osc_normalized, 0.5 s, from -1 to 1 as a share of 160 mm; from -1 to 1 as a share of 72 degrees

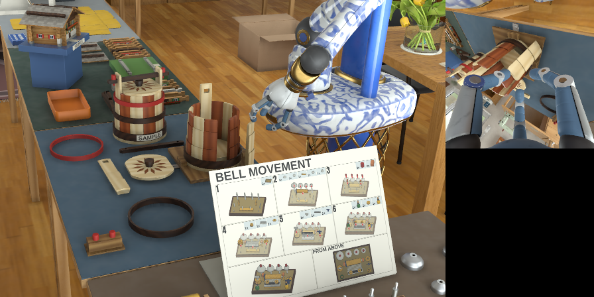R 337 139 185, 21 -53 -82, 61 73 -31, 39, tips 0 -27 147, 24 14 146, -25 14 146. Base. Camera 1337 1449 899, -50 -75 -44, -84 53 4

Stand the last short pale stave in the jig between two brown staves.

[0.061, -0.167, 0.010, 0.388, -0.046, -0.552, 0.51, 0.000, 0.014, 0.003, -0.013, -0.006, 0.004, 0.010, -0.005, 0.003, 0.000, 0.000, 0.000]
